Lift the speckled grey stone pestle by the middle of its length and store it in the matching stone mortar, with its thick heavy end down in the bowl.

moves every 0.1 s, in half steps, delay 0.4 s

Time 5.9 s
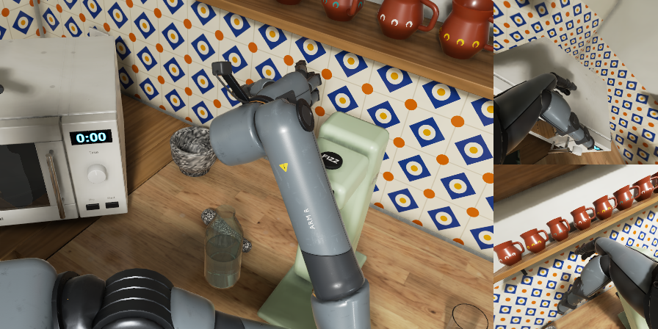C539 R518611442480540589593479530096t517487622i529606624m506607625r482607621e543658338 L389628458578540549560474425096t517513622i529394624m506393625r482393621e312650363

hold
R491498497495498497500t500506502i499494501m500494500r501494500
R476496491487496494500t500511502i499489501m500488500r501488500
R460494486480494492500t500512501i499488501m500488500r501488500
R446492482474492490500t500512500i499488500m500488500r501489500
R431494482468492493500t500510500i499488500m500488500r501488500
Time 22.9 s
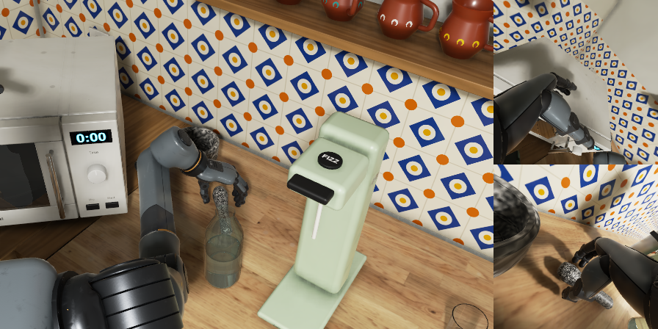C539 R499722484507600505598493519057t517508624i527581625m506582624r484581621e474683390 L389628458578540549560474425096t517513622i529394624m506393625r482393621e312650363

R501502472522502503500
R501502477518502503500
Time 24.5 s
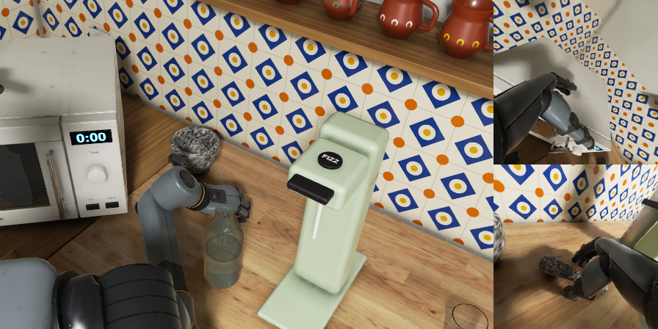C539 R500723474500593538598493516054t517511624i527581625m506582624r484582621e484698364 L389628458578540549560474425096t517513622i529394624m506393625r482393621e312650363

hold
hold
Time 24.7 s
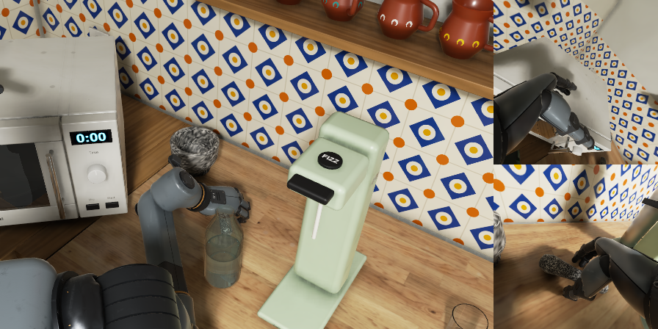C539 R500723474500592538598493516054t517511624i527581625m506582624r484582621e484698364 L389628458578540549560474425096t517513622i529394624m506393625r482393621e312650363

hold
hold
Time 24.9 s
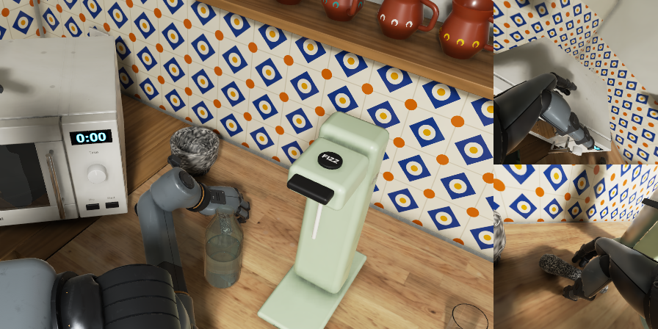C539 R500723474500593538598493516054t517511624i527581625m506582624r484582621e484698364 L389628458578540549560474425096t517513622i529394624m506393625r482393621e312650363

Ri500499500m500499500r500499499
R502500499t500504500i500495500m500495500r500495500
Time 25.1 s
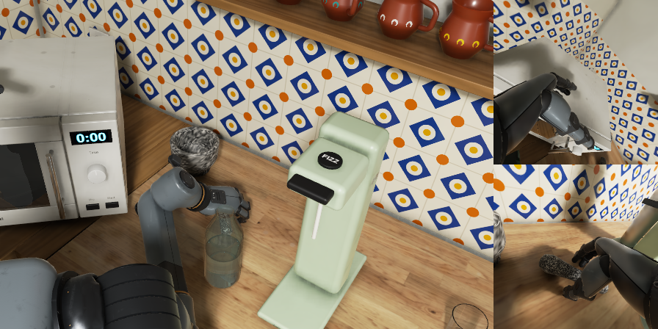C539 R500723474500593538598493516054t517511624i527581625m506582624r484582621e484698364 L389629458578540549560474425096t517513622i529394624m506393625r482393621e312650363

hold
Rt500504500i500495500m500495500r500495500
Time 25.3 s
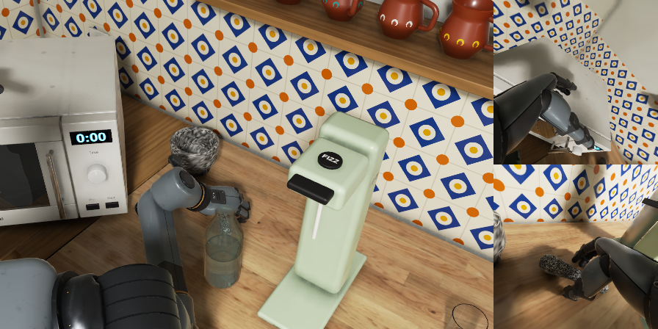C539 R500723474500593538598493516054t517511624i527581625m506582624r484582621e484698364 L389628458578540549560474425096t517513622i529394624m506393625r482393621e312650363

Rt500504500i499494500m500495500r500495500
Rt500504500i499494500m500495500r500495500
